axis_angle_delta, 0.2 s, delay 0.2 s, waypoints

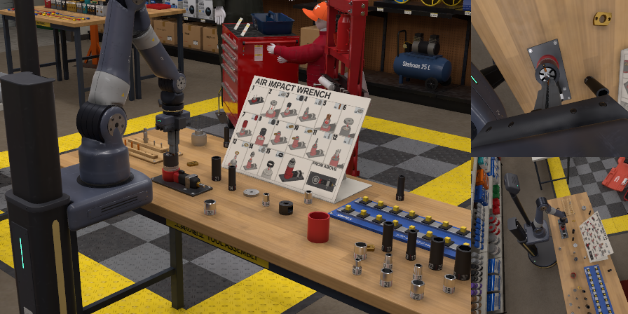R 357 34 118, -1 0 -100, 100 0 -1, 2. Base. Camera -1069 -1582 833, 69 65 -33, 69 -73 0

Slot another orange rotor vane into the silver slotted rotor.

position: 0.0 0.0 0.0; rotation: -0.26 -0.28 -0.92 0.9; gripper: 0.9
base: 0.0 0.0 0.0
